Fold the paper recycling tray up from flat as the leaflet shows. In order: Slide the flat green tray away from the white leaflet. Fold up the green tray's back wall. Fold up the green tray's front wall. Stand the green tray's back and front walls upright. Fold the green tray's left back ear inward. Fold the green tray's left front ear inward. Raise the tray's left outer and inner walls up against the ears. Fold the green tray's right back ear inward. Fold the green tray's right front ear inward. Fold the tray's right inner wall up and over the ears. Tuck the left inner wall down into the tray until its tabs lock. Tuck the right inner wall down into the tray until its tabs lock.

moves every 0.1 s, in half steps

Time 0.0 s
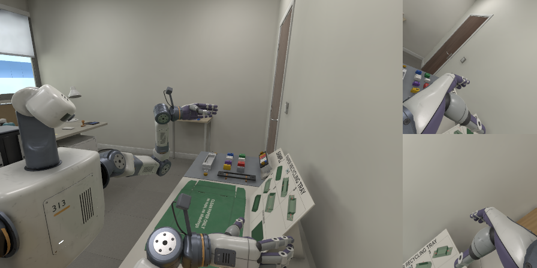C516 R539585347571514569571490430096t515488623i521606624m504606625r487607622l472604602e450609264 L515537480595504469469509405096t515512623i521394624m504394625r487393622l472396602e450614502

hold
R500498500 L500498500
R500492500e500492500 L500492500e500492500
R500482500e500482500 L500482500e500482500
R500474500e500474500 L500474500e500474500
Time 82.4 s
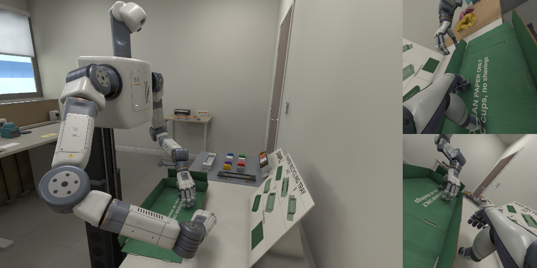C516 R506635406514589544527454585060t515509624i521584626m504584625r488585622l474583611e425568358 L484645467501600499465502593084t515503624i521403626m504406625r487403622l473406607e438586561

Lm499487501
Lm499486501
R505502498
R506502496 Lt502498501m499485501
hold
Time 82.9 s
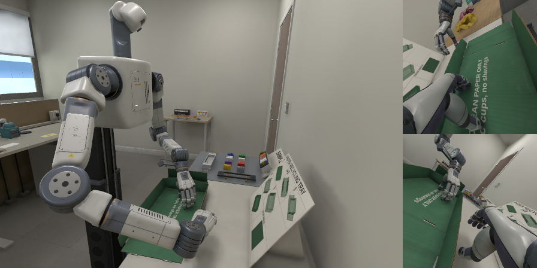C516 R506635405514589543527455585060t515509624i521584626m504584625r488585622l474583611e425568358 L484645467501600499465502593083t515503624i521403626m504406625r487403622l473406607e438586561

R505504498 Lm499484500
Lm499484500
Lt502499500m499483500
R492498499 Lt502500500
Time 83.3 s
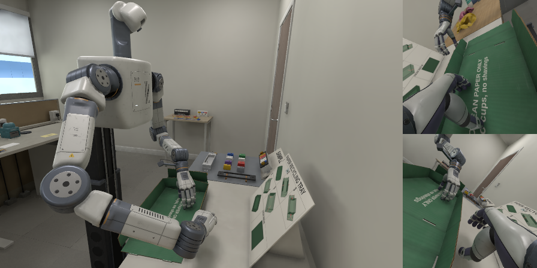C516 R506636406514589543526454585060t515509624i521584626m504584625r488585622l474583611e426568358 L484645467501600499465501593084t515502625i521403626m504405625r487403622l473406607e438586561

R455490498 Lm498483500
R424484504e430470466 Lm498483500
R415480526e427466467 Lm498484499
R426482555e441474479
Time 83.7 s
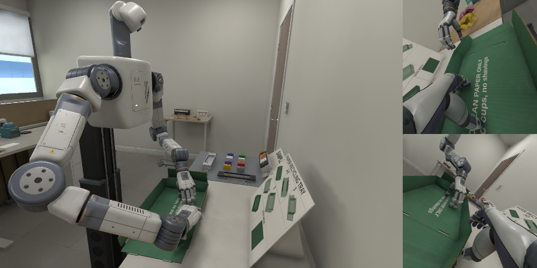C516 R491632409514589543527455585060t514509624i521584626m504584625r488585622l474583611e414564352 L484645467501600499465501594090t515503624i521403626m503395625r487403622l473405607e438586561

R449486578 Lt501498500i500501500m500495500
R477492590 Lt501491501i500504501m501506501
R508498597 Lt501483502i500508501m501509501
R537504592t502501500 Lt501478501i499510501m501511501
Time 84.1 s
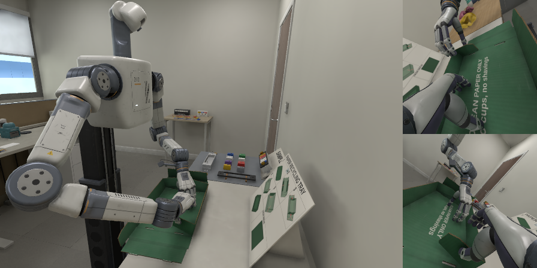C516 R488631428514589543527455585061t514508624i521584626m504584625r488585622l474583611e411565353 L484645467501600499464501593089t515504624i521404626m503395625r487403622l473405607e438586561

R565510576 Lt501479502i499509501
R568502553500502500500e562528529 Lt501481501
R539460521500508500500 Lt501485501i500507501
R497422492501516498500t500501500 Lt501490501i500504501m500505501
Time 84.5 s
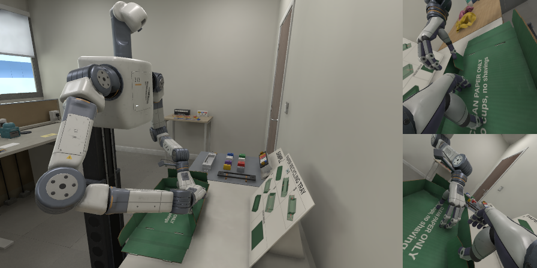C516 R498626436515589543530455584060t516509624i521584626m504584625r488585622l474583611e421569358 L484645467500600500464500593081t515498625i521406626m504399625r487403622l473405607e438586561

R460410472503520499500t499501500 Lt500494501i500502500
R435422463503518499500 Lt500497500i500501500m500503501
R417446460503516499500t499500500 Lt500499500i500500499
R404468461503514499500 Lt501500500i500499500
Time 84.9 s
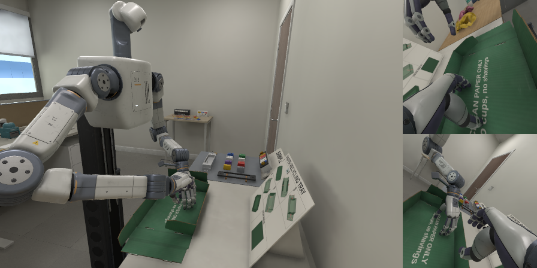C516 R486612430521588542539453579060t515510624i521584626m504584625r488585622l474583611e406555346 L484645466500600500464500593081t515499625i521407626m504400625r487403622l472405607e438586561

R395490466503510499500 Lt500501500
R393504469503508499500e415430485 Li500498500
R399514476502506501500 Lt500501500
R404520480502504501500 Lt500502500
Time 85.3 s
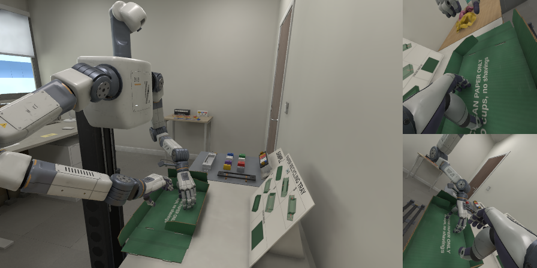C516 R462612423525587542544452576060t515509624i521584626m504584625r488585622l474583611e388541342 L484645466500600500464500593082t515500625i521405626m504400625r487403622l472405607e438586561

R409528485 Li500498500
R410534487503498499500e430482526
R413540489502494501500e438488528
R423544491500492500500e453498528
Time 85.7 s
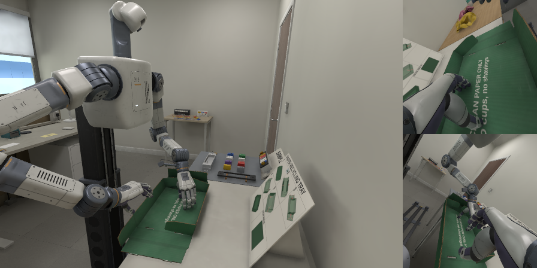C516 R446617421525587544543450575060t515509624i521584626m504584625r488585622l474583611e373537348 L484645466500600500464500593083t515500625i521404626m504401624r487403622l472405607e438586560

R435552494500492500500e467512527 Lt500502500
R446558494503490499500e481524524
R460566496502488501500
R478566495502486501500 Lt500501500i500501500
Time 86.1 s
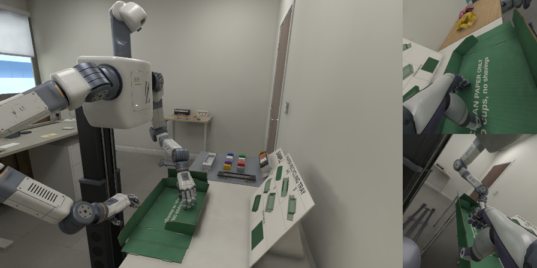C516 R433631420522586546536449578060t515509624i521584626m504584625r488585622l474583611e368541354 L484645466500600500464500593083t515500625i521404626m504401624r487403622l472405607e438586560

R523538486 Lt500499500
R568502475
R595482486e553518477
R599480512 Lt500501500
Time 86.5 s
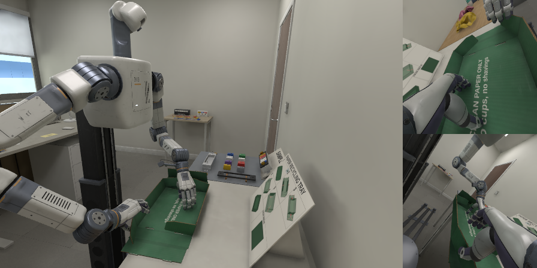C516 R446632417520586548534448579060t516509624i521584626m504584625r488585622l474583611e375548353 L484645466500600500464500593083t515500625i521404626m504401624r487403622l472404607e438586560

R588482544
R570486569
R543494588 Lt500501500i500499500
R515500596t499501500e525540517
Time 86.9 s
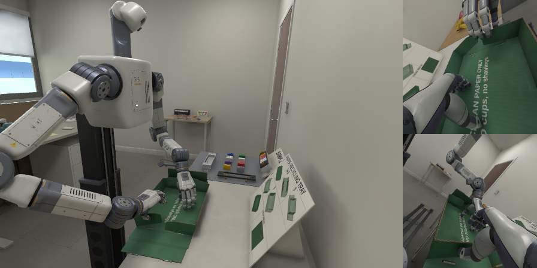C516 R458630431520586547534449579061t515509624i521584626m504584625r488585622l474583611e384556354 L484645466500600500464500593083t515501625i521404626m504401624r487403622l472404607e438586560

R482508597t499501500
R461512586
R466510555
hold
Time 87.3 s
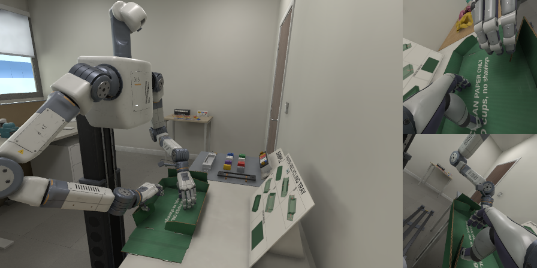C516 R452632446520586547534448579060t514509624i521584626m504584625r488585622l474583611e383562358 L484645466500600500464500593083t515500625i521404626m504401624r487403622l472404607e438586560

Lt500502500
R503500499
Rt501501500
R501492498 Lt500501500
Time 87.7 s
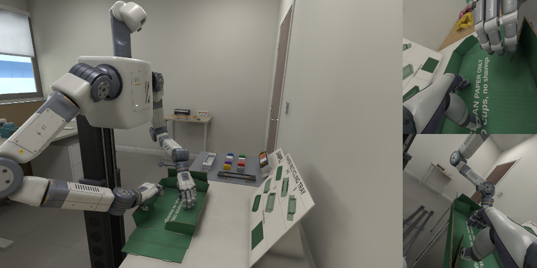C516 R452632446521586547534448579060t514509624i521584626m504584625r488585622l474583611e383562358 L484645466500600500464500593083t515501625i521404626m504401624r487403622l472404607e438586560

R501456492500498500500 Lt500500499i500501500
R499420482 Lt500499500
R494410458497498501500t501500500e508414436
R487422434e495400441 Lt500500501
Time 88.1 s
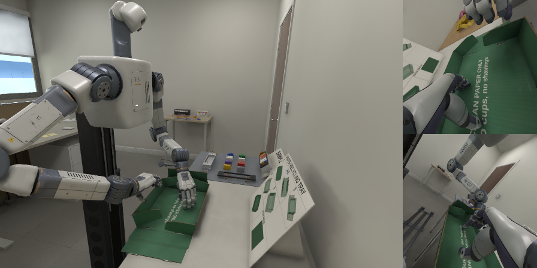C516 R450617440520586546533450580059t515510624i521584626m504584625r488585622l474583611e384551350 L484645466500600500464500593083t515500625i521404626m504400624r487403622l472404607e438586560

R482452410e479404458
R478482399 Lt500501500
R480510395500498500500
R483532399 Lt500499500i500501500m500502501
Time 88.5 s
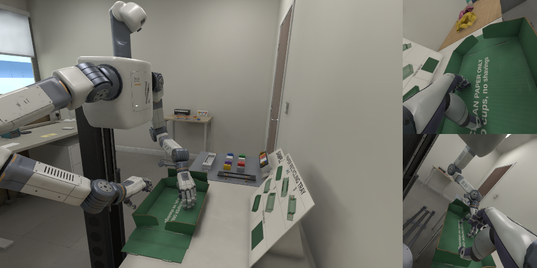C516 R446614419519586547532449580059t515510624i521584626m504584625r488585622l474583611e379534343 L484645466500600500464500593083t515500625i521404626m504401624r487403622l472404607e438586560

R484548406497498501500e484494506
R484560415e492512509
R487566429e494528513 Lt500501500
R490570441 Li500499500
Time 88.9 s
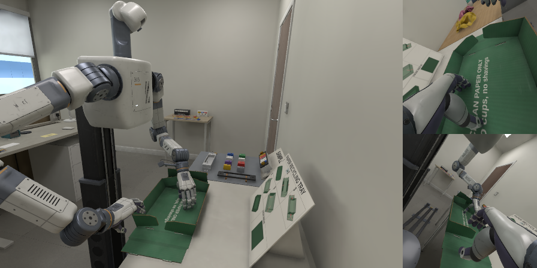C516 R442626403519587546532450581059t515510624i521584626m504584625r488585622l474583611e377536346 L484645466500600500464500593083t515500625i521405626m504401624r487403622l472404607e438586560

R494572454497500501500
R493574465497498503500
R497574477
R500570489e515556526
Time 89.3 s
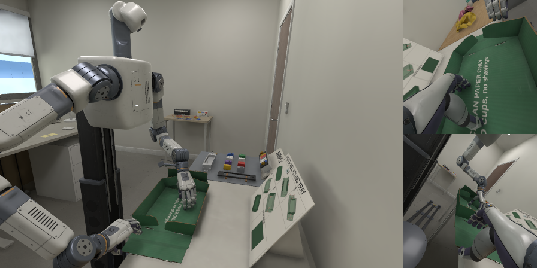C516 R441641396518587546532451581060t515510624i521584626m504584625r488585622l474583611e377547351 L484645466500600500464500593083t515500625i521404626m504401624r487403622l472404607e438586560

R504552506 Lt500502500
R508530523
R509512539 Lm500501501
R512496544
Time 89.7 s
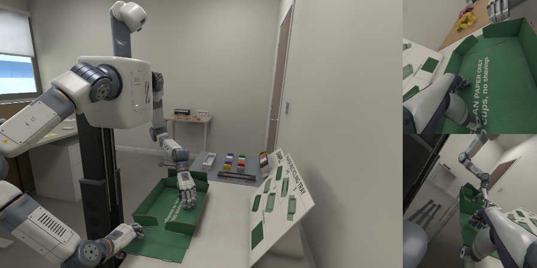C516 R442647400518587545532451581060t515510624i521584626m504584625r488585622l474583611e379554355 L484645466500600500464500593083t515501625i521404626m504401624r487403622l472404607e438586560

R513466530 Lt500501500
R519440512e500456470 Lt500500499i500501500m500502501
R531430509
R544434510t499504500
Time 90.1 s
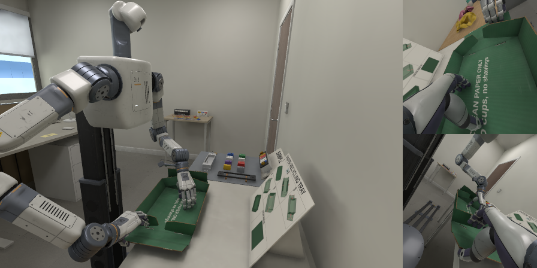C516 R446635404517588545532452582063t516507624i521584626m504584625r488585622l474583611e379548351 L484645466500600500464500593084t515501624i521404625m504401624r487403622l472404607e438586560

R554440512t499504500
R559446515t499505500 Lt500500501m500503501
R564452519 Lt500501501
R564456523t499505501
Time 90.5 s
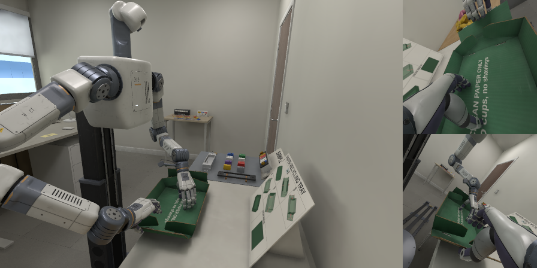C516 R458625407517588545532452582061t516508624i521584626m504584625r488585622l474584611e383545347 L484645466500600500464500593083t515501625i521404625m504401624r487403622l472404607e438586560

R564460529 Li501500500
R560464537t499505500e538512492
R551468548t499505500e535514495
R539472556e530518500
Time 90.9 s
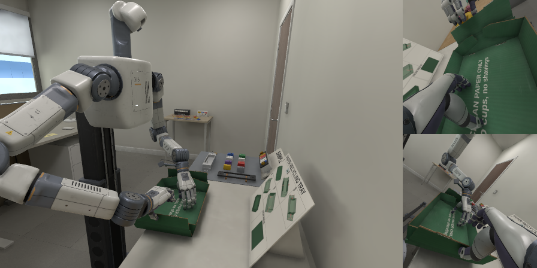C516 R469617416517588545532452582060t515509625i521584626m504584625r488585622l474584611e391547345 L484645466500600500464500593083t515501625i521404625m504401624r487403622l472404607e438586560

R528480566e525524507
R521488572e526530511
R517500577t499504499e526538516
R516514574t499503499
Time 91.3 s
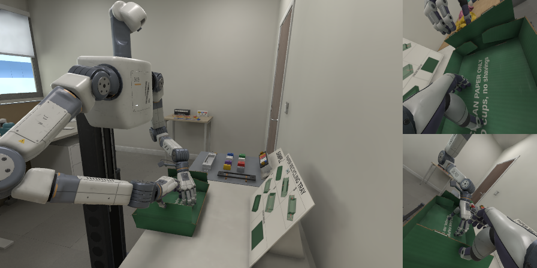C516 R473616430517588545532452582060t514509624i521584626m504584625r488585622l474584611e396553347 L484645466500600500464500593083t515501625i521404625m504401624r487403622l472404607e438586560

R515532567
R512542553
R507542525t501506500
R502536496
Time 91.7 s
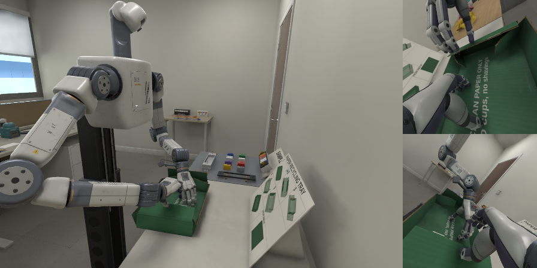C516 R474623438517588545532452582058t514511624i521584626m504584625r488585622l474584611e400562352 L484645466500600500464500593083t515501625i521404625m504401624r487403622l472404607e438586560

R497528477
R494520469t501501501
R495514467t500496501
R495512467t500492501
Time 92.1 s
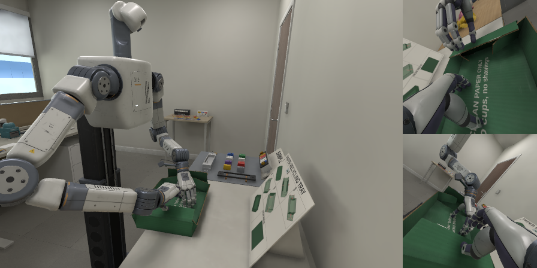C516 R473625433518587545532451581049t516520624i521584626m504584625r488585622l474584611e397562353 L484645466500600500464500593083t515501625i521404625m504401624r487403622l472404607e438586560

R496510470t500488501
R498512475t499486501
R498516484t499484501
R499522493t499483500
